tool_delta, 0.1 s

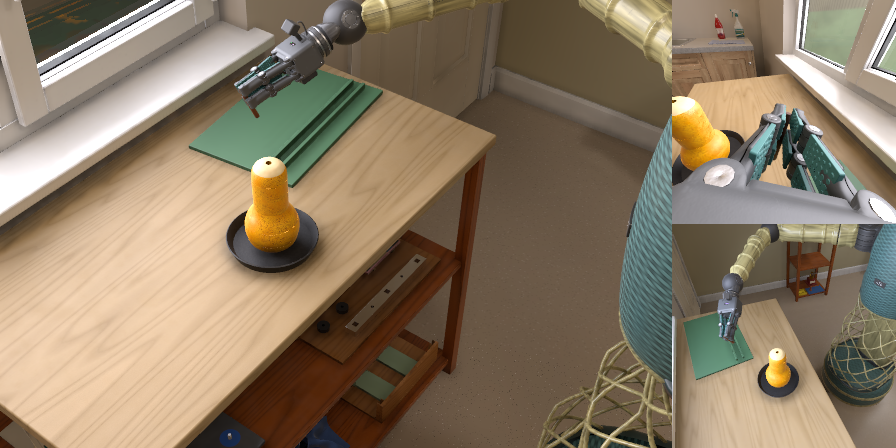R -160 987 1450, -78 35 -52, -46 25 85, 9. Camera 1195, 0 67 74, 100 0 0

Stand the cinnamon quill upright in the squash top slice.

R513472510512511490491
